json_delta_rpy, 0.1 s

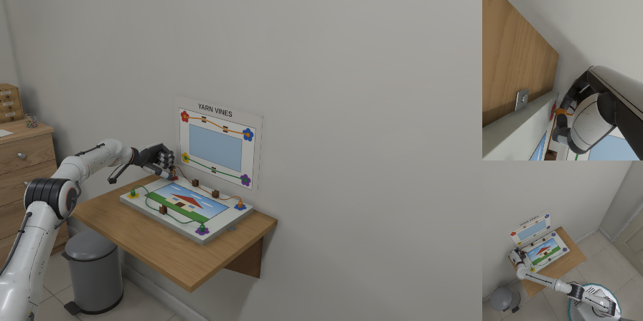R 869 334 40, 55 -66 -51, 78 62 4, 0, tips 24 50 154, 27 81 156, 9 63 90, -15 61 80, -31 59 72. Base. Camera -66 -666 690, 75 54 -39, 60 -80 4

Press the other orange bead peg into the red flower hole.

{"arm": {"thumb": {"thumb_x": 1.3, "thumb_y": 2.4, "thumb_z": -0.6}, "index": {"index_x": 0.5, "index_y": -0.9, "index_z": -1.0}, "middle": {"middle_x": 0.0, "middle_y": 0.9, "middle_z": -1.6}}}
